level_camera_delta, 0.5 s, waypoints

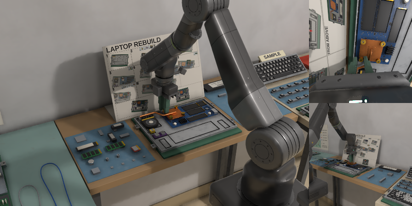R 32 795 1247, 0 100 0, 63 0 -78, 19. Base. Camera 835, 0 52 85, 100 1 0

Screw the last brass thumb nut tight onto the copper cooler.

R499499498500364500500 B500500500
